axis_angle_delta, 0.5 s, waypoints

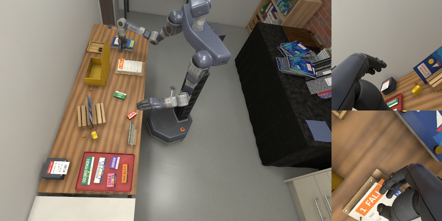R 443 -464 124, 26 76 -59, -18 -56 -81, 16, tips 15 31 124, 24 62 126, 6 62 125, -10 41 66, -21 39 60. L 439 298 330, 56 -14 -82, -79 20 -57, 96, tips 15 12 123, 21 -106 124, 4 -106 125, -13 -107 122, -28 -104 102. Base. Camera 665 876 1322, -29 -45 -85, -93 33 14

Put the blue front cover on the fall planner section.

right position: 2.9 11.4 6.7; rotation: -0.45 -0.49 0.74 32.6; gripper: 1.6; thumb: 0.0 0.0 0.0; index: 0.0 0.0 0.0; middle: 0.1 0.0 0.0; ring: 0.0 0.0 0.0; little: 0.0 0.0 0.1
left position: 0.0 0.0 0.0
base: 0.0 0.2 0.0
